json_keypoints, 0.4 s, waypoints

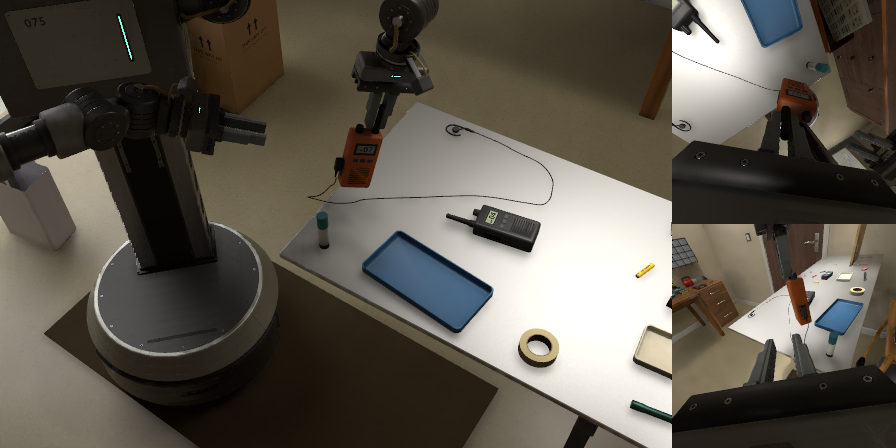R 339 284 1071, 14 94 -32, 99 -12 7, 24. L 388 481 1102, 3 -25 -97, 2 -97 25, 11. Camera 1303 266 1934, -64 10 -76, 19 98 -4
{"right": {"points": [322.7, 171.0, 1109.1, 317.3, 286.2, 1069.5, 360.8, 280.9, 1072.5]}, "left": {"points": [384.5, 510.8, 1218.4, 388.1, 466.2, 1106.0, 387.5, 496.3, 1098.3]}}

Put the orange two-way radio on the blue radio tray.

{"right": {"points": [323.3, 170.7, 1109.1, 317.7, 285.9, 1069.4, 361.1, 280.6, 1072.3]}, "left": {"points": [474.5, 530.0, 1197.5, 505.2, 519.9, 1081.5, 496.9, 539.7, 1079.5]}}
